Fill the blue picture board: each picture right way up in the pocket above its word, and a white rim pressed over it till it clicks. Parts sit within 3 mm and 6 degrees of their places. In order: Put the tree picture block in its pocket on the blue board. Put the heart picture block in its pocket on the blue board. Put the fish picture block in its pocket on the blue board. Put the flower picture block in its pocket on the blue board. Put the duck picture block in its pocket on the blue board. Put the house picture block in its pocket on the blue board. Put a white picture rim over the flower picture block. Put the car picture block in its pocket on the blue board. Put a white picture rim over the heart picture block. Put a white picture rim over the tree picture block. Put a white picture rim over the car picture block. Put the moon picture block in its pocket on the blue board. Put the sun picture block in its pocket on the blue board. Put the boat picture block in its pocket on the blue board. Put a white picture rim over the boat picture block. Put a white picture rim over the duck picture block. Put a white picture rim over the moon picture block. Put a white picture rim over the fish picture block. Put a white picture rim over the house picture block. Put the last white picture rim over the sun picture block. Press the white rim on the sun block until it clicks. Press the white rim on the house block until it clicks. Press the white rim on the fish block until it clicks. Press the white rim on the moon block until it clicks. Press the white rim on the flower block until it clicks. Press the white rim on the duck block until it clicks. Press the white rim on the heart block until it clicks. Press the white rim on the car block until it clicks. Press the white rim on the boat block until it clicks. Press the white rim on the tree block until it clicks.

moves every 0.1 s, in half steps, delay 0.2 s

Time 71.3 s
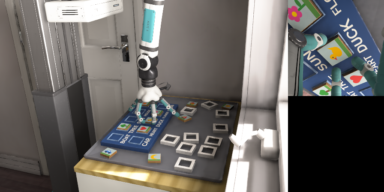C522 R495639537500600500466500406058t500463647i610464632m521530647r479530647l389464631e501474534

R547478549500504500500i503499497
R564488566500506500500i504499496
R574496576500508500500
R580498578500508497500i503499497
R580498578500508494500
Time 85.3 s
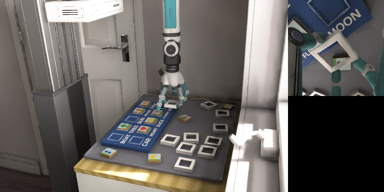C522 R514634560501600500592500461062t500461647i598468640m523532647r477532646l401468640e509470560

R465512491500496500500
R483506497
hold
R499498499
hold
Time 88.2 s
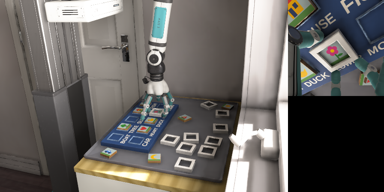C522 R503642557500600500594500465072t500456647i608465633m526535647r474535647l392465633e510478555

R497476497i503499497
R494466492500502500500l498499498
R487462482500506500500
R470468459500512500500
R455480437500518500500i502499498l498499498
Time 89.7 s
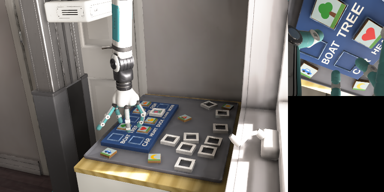C522 R468633506500600501565501424073t500455647i608465633m526535647r474535647l389464631e470469502

R442512413497524500500
R453516428497520500500
R467516454497514500500
R483512475496508499500
R493506490497504500500
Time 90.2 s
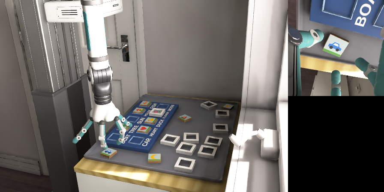C522 R454637484500600499549499413073t500455647i608465633m526535647r474535647l389464631e451473493

hold
hold
hold
hold
hold
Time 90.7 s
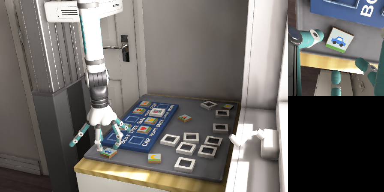C522 R453638483500600498547498412073t500455647i608465633m526535647r474535647l389464631e450474492

R501498504
hold
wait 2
Rt500505500m498497500r503496500
Rt500506500m497496500r504495500
R497498503t500506500m497496500
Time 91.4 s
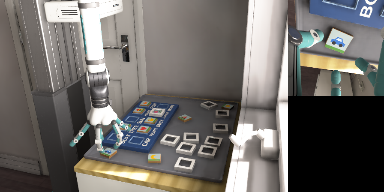C522 R454638483500600498547498412071t500456647i608465633m526535647r474535647l389464631e451474492

Rt500504500m497496500r503497500
R497498503500502500500t500508498i503499497m496495499r504494498l499500499
R500500503t500502500i504498496m499499500r501499500l498499498
R500512503i502499498m500499500
R499524501
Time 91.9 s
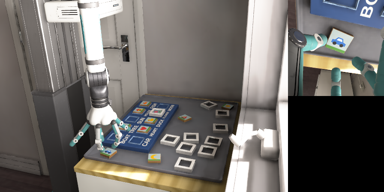C522 R453638484500600498546498411054t500466646i608465633m521529646r480528646l389464631e451474492

R499528501i503499497
R499528501503500500500t500499500
R499522501
R497514503
R497504506
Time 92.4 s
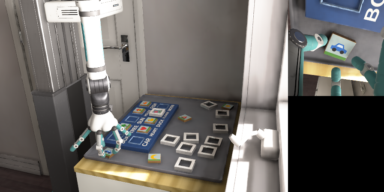C522 R453645484500600500546500411057t500464647i608465633m522529646r479529647l387463629e451481491

R493500510
R487500516
R483500520r499499500
R480500523
R479500521
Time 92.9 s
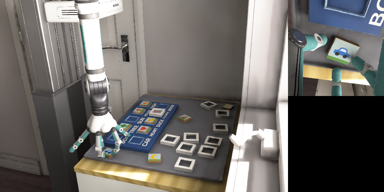C522 R451646486500600499546499411057t500463647i608465633m522529646r479530647l387463629e450481491

R483500517
R490500510
R496500507
hold
Rm499500501
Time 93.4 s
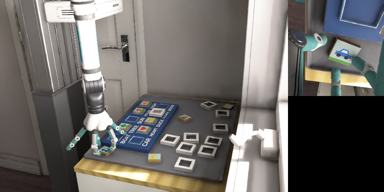C522 R448646489501600499546499411058t500463647i608465633m522530646r478529647l387463629e448481490

hold
R497498503
R497486503m500499500
R499474501
R500466500
R501466501501498501500
R501474501500492500500
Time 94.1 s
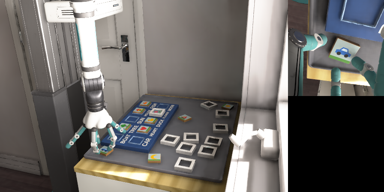C522 R448642489500600500546500411057t500463647i608465633m521529647r478529647l387463629e447477491

R504482501500484500500
R507492501500470500500
R511498500500454500500
R513502501500446500500
R513500501500448500500
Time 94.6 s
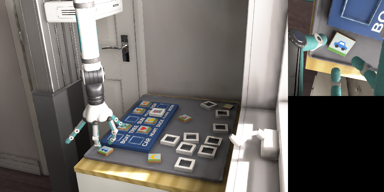C522 R449637489500600500561500420057t500463647i608465633m521529647r478529647l387463629e449473492

R510500501500462500500
R504500501500478500500
R501500501500490500500
hold
hold
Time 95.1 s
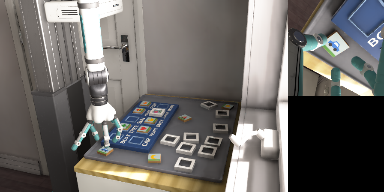C522 R452638489500600500584500446057t500463647i608465633m521529647r478529647l387463629e451474492

hold
R499512499
R500528497499498499500
R500536497
R501536499
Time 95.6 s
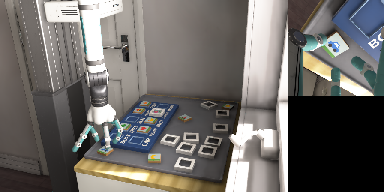C522 R452641488500600500585500447057t500463647i608465633m521529647r478529647l387463629e451476492

R500530500
R499520501
R499508501i502500498
Ri499501501
R499502501499500501500
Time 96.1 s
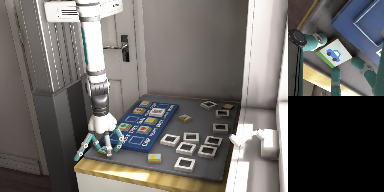C522 R452647488501600500585500447057t500463647i610464632m521529647r478529647l387463629e451483491

Ri500500499
hold
Ri501499499
Rt500503500i504498495m498499500r501499500
Rt500506500i504498496m497496500r503496500
R500502503i503499497
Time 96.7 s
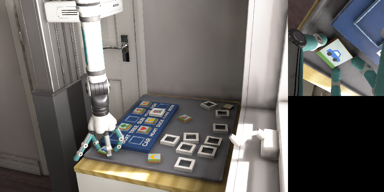C522 R452647488500600501585500447057t500464647i610465632m522529647r478529647l387463629e451483491

Rt500506500m497496500r503496500
Rt500505500m497496500r503496500
Rt500502499m499499499r501499499
Rt500505497i500500499m498497498r502497498l501501501
Ri498501502l504501504
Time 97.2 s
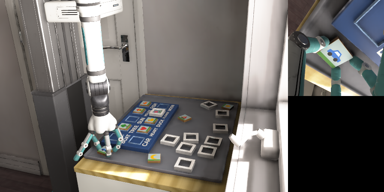C522 R452647488500600500585500447048t500469648i611464631m519526647r481526647l387463629e451483491

Rt500506498i496501503m498496499l505502505
Ri495501504r502497499l505502504
R499498501t500505499
R499490501
R500480500497498500500i496501503r501496499l499500499
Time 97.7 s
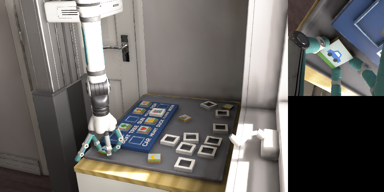C522 R452647488500600501585501447047t500470647i609465633m518526646r482526646l394466635e451483491

R504466501497492500500
R510458507499482499500
R521458512500460500500
R534460517500438500500
R546464522500420500500
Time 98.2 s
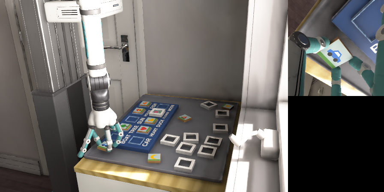C522 R454640489500600500590500456047t500469647i601467639m518526647r482526646l398467639e453475493

R551470525500406500500
R555482526500400500500
R555494526500398500500
R554502528500400500500
R553506526499402499500
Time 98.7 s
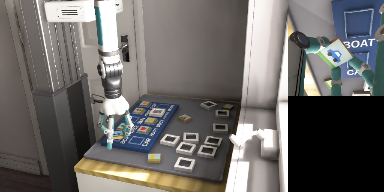C522 R467633494500600500594500534047t500469647i600467640m518526647r482526646l398468639e465469500

R546512525497412500500
R537516519497428500500m500496499r500496500l497498497
R524516515497452500500
R513512510500472500500
R504506504500488500500
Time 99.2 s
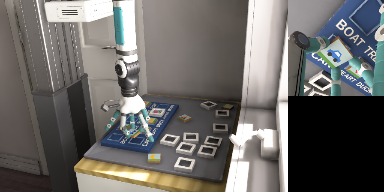C522 R480636500501600500543500591047t500469647i600467640m518526647r481526647l399467639e476472505

hold
hold
hold
hold
hold
hold
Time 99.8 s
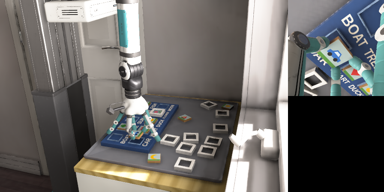C522 R481638500501600500535500594047t500469647i600467640m518526647r481525647l400467640e477473506

R497498500
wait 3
R499506499500498500500t500504498m500497499l495499496
R500514497i505498496r500497499l494499496
R500518497t500503499i506498495m501498500r500498499l493498495
R500518500i507498495
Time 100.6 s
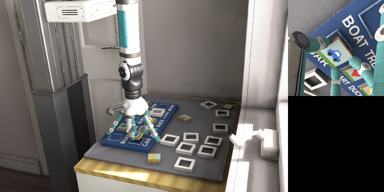C522 R481639500500600500534500594047t500469647i601467639m518526647r481525647l399467639e476475505

R499514501i507498495l495498496
R499510501l497499497
Rt500503499i505498496l497499498
Rm500498499
Rr500498499l497499497
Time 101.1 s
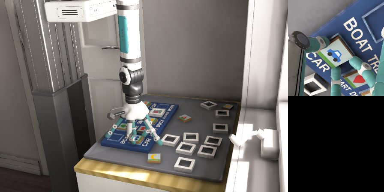C522 R481643500500600500534500594048t500469647i608465634m519526647r481526647l393465635e477478505

Ri501500499
Rl501500500
Rr500498500l501500501
hold
hold
Rt500501500i502499499m500499500r500499500
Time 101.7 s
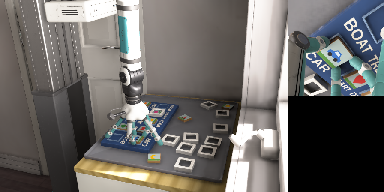C522 R481643500501600500534500594048t500469647i607465634m519526647r481526647l392465633e477478505

Rt500499500i501500500m500499500r500500499
Rm500501500r500501500
Rt500499500m501501500r499501500
Rt500499500r499501500
Rm502502500r498502500
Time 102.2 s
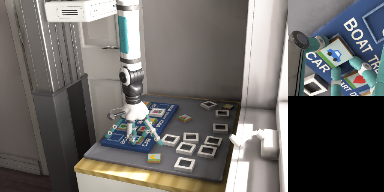C522 R481643500501600500534500594049t500467647i608465634m519527647r481527647l392465633e477478505

Rt500496500m502503500r498503500
Rr498502500
Ri502499498m501501500r499501500l499500498
Ri504498496l497499497
R499492501l496499496
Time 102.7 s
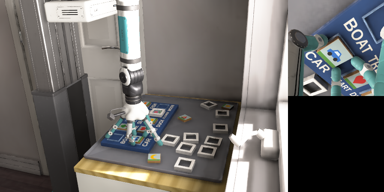C522 R481643500500600500534500594057t500464647i607466635m522530647r479529647l392465634e477478505

R499482501t500500499l496499497
R504470501500498500500
R514462503497498500500l499500499
R535462507497496500500
R565472511500492500500
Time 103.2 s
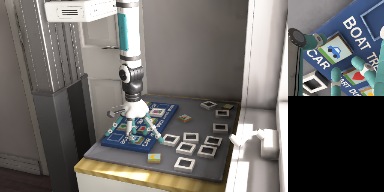C522 R482638500501600500534500594057t500463646i607465634m522530647r479529647l387463629e477473506

R595484514501488501500
R616492516501486501500
R627498518501486501500
R630504518500486500500l499500500
R622508518501486499500
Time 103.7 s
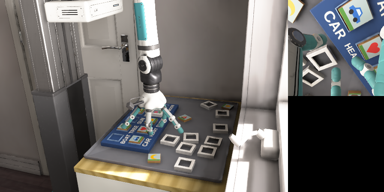C522 R505633503500600500525500597057t500463646i607465634m522530647r479529647l388464629e490472519

R605514516501488499500
R579516510500490497500
R547514507
R520508503
R504504501500498500500
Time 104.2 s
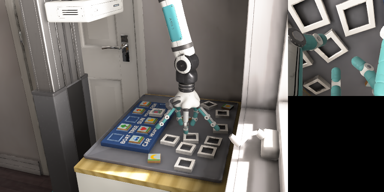C522 R532637506500600500514500599057t500463646i607465634m522530647r479529647l387464629e499481528

R500500500
hold
hold
hold
R497502500t500498500m501502500r498502500
R497506500t500495500m503504500r496505500
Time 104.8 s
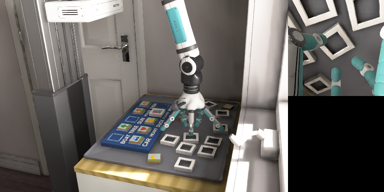C522 R534638507500600500513500599057t500463646i607465634m522530647r479529647l387464629e499482528

R499508499t500493500m504506500r495506500
R499508499
R497512500
R497518500
R497524500
